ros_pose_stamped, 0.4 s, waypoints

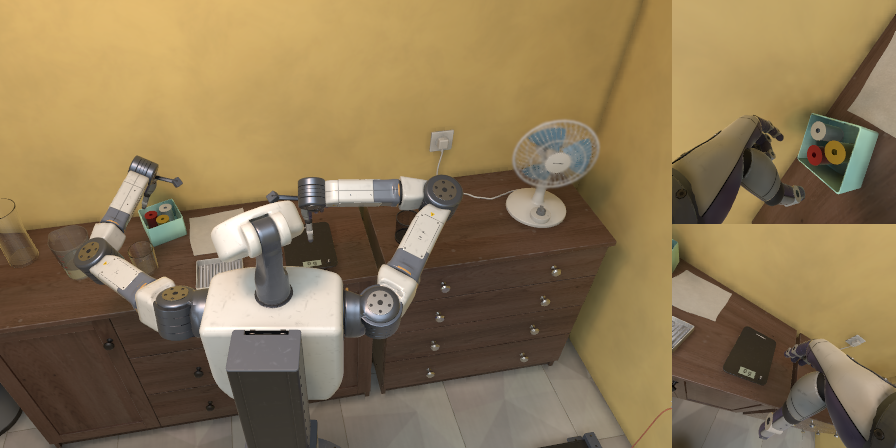R 448 -54 282, 0 0 -100, 100 0 0, 96, tips 15 -12 123, 21 106 124, 4 106 125, -13 107 122, -28 104 102. L 697 503 182, 0 38 -93, -100 -1 0, 51, tips 15 -2 124, 15 -92 125, 6 -44 74, -10 -40 66, -21 -39 59. Base. Camera -705 -156 1343, 73 2 -68, 1 -100 -2
right_pose: {position: {x: 0.4483, y: -0.0539, z: 0.2821}, orientation: {x: -0.707, y: -0.707, z: 0.000, w: 0.001}}
right_gripper: {position: 0.0960}
right_thumb: {thumb_x: 0.0149, thumb_y: -0.0120, thumb_z: 0.1231}
right_index: {index_x: 0.0211, index_y: 0.1056, index_z: 0.1242}
right_middle: {middle_x: 0.0039, middle_y: 0.1063, middle_z: 0.1253}
right_ring: {ring_x: -0.0126, ring_y: 0.1067, ring_z: 0.1216}
right_little: {little_x: -0.0281, little_y: 0.1043, little_z: 0.1022}
left_pose: {position: {x: 0.6970, y: 0.5034, z: 0.1815}, orientation: {x: -0.697, y: 0.691, z: 0.135, w: 0.136}}
left_gripper: {position: 0.0509}
left_thumb: {thumb_x: 0.0150, thumb_y: -0.0019, thumb_z: 0.1241}
left_index: {index_x: 0.0150, index_y: -0.0920, index_z: 0.1251}
left_middle: {middle_x: 0.0062, middle_y: -0.0436, middle_z: 0.0741}
left_ring: {ring_x: -0.0098, ring_y: -0.0401, ring_z: 0.0659}
left_little: {little_x: -0.0211, little_y: -0.0388, little_z: 0.0594}
base: {forward: 0.0000, left: 0.0000, turn_left: 0.000}

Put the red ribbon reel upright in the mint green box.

right_pose: {position: {x: 0.4480, y: -0.0538, z: 0.2823}, orientation: {x: -0.707, y: -0.707, z: 0.000, w: 0.001}}
left_pose: {position: {x: 0.6633, y: 0.4811, z: 0.2075}, orientation: {x: -0.697, y: 0.691, z: 0.136, w: 0.134}}
left_gripper: {position: 0.0517}
left_thumb: {thumb_x: 0.0150, thumb_y: -0.0012, thumb_z: 0.1240}
left_index: {index_x: 0.0150, index_y: -0.0924, index_z: 0.1251}
left_middle: {middle_x: 0.0062, middle_y: -0.0437, middle_z: 0.0737}
left_ring: {ring_x: -0.0099, ring_y: -0.0405, ring_z: 0.0643}
left_little: {little_x: -0.0210, little_y: -0.0389, little_z: 0.0598}
